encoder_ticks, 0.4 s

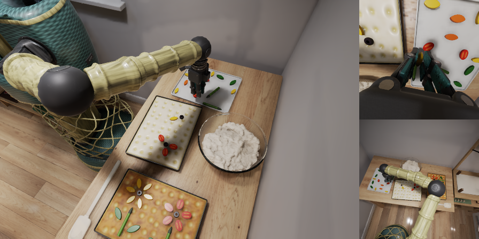R joints 117 29 60 100 -69 -71 84, 749 -55 78, 1 0 -100, 38 92 0, 15. Torso joints 567. Camera 836 -698 802, -15 54 -83, 98 22 -4
3377,2374,2734,3185,1264,1238,3007,15,567

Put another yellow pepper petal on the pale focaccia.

3411,2485,2686,3240,1248,1238,3061,13,566
